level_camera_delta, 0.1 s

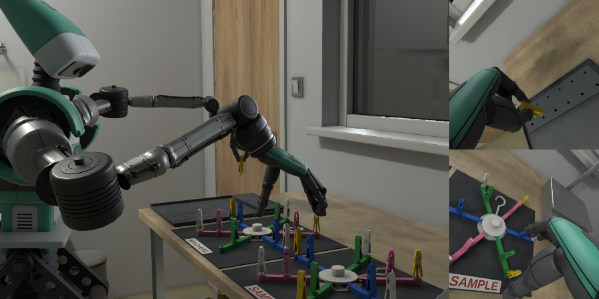R 123 254 1023, 0 100 0, 99 0 15, 96, tips 15 -12 123, 21 106 124, 4 106 125, -13 107 122, -28 104 102. L 54 270 1853, 1 100 1, -93 1 -36, 0, tips 15 -37 124, 16 -57 125, 7 -45 63, -10 -42 56, -22 -41 51. Base. Camera 441, 0 13 99, 100 2 0

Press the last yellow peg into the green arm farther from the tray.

R500500500 L493496443499512500500t504471486i506529485m500500500r500500500l500500500 B500500500
